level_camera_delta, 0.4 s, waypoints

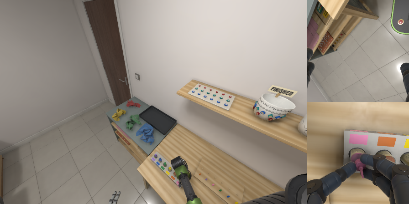R 223 980 227, 0 100 4, -85 -2 52, 4, tips 0 -10 144, 12 12 146, -12 10 146. L -217 833 43, 3 88 48, -4 48 -88, 126, tips 0 75 145, 12 -74 147, -12 -74 147. Base. Camera 1845, 0 65 76, 100 0 0

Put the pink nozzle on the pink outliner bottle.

R498502498505622505496t500507496i500492497m500495498 L500500500500500500500 B500500500
